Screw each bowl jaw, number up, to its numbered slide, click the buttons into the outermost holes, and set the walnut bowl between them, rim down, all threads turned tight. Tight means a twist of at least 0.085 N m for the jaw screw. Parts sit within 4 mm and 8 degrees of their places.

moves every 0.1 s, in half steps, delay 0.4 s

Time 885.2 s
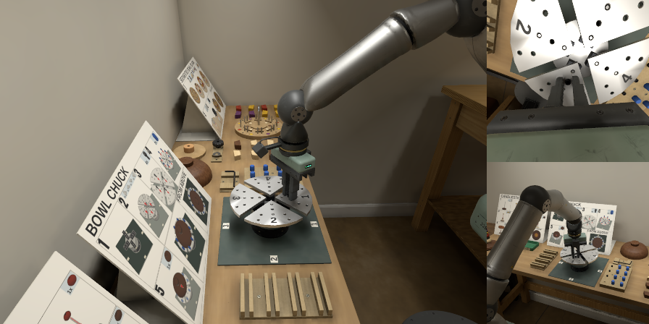C530 R526617406500600500440500580014e604512408

R500500500500392500500
R500500500500392500500
R500500500500392500500
R500500500500392500500
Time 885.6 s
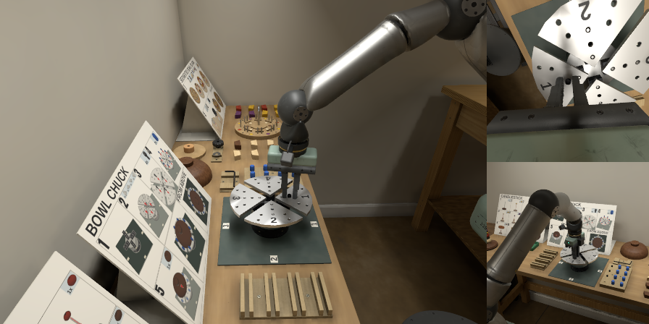C530 R526617406500600500400500509014e605515416

R500502500500392500500
R500502500500396500500e502526537
R500500500500420500500
R500500500498448500485
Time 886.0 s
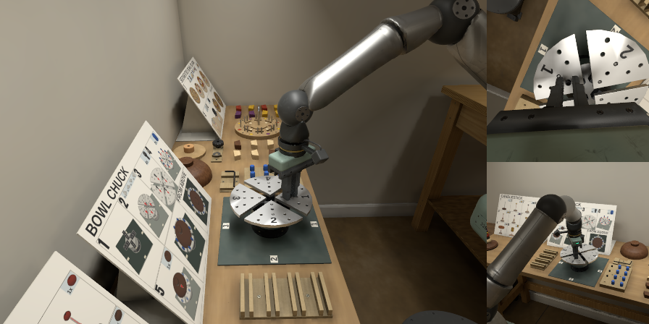C530 R526617406500600500427500432014e605518423

R500500498500472500500
R500500500500490500500
hold
hold
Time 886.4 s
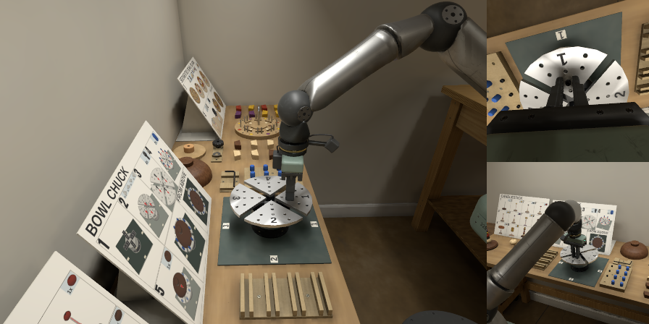C530 R526617406500600500492500400014e605523430

hold
hold
R500500500500548500500
R500500500500594500500
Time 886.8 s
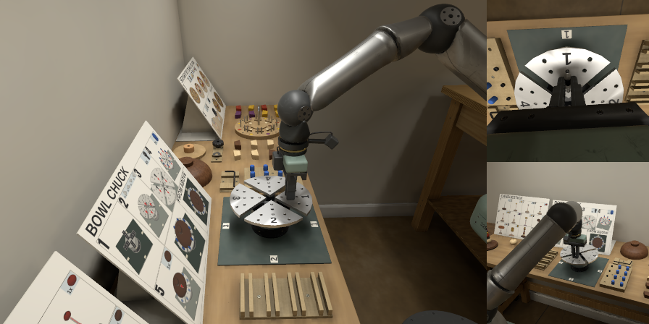C530 R526617406500600500505500400009e605524431

R500500500500606500500
R500500500500608500500
R500500502502608500500
R500500502502608498500
R500500502500608498500
